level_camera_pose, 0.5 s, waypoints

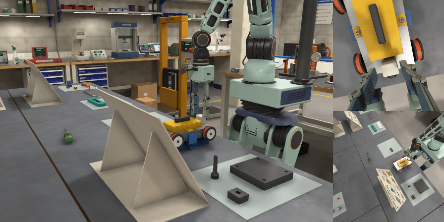R 138 310 1184, 2 100 0, -54 1 84, 50. Base. Camera 442, 0 26 97, 100 0 0
R535577546502600500446501584050 B500500500

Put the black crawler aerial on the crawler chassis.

R536570525501600501415500552036
